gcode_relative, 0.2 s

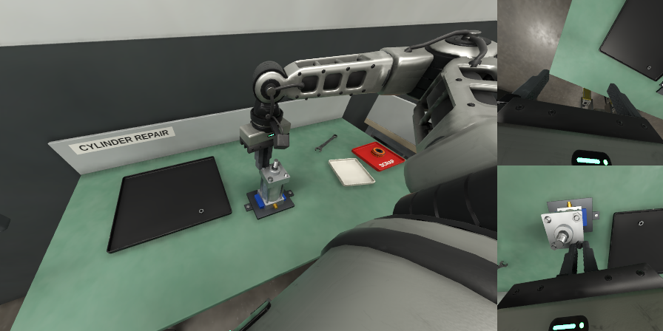R 363 -255 158, 0 0 -100, 7 100 0, 12. L 395 257 253, 0 0 -100, 0 -100 0, 110. Base. Head -33 45. Camera 108 -44 476, 59 -39 -71, -54 -84 0

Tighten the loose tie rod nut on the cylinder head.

T1 G91 G1 X-0.3 Y-1.1 Z-0.1 A0.0 B0.0 C-17.3 S0.0
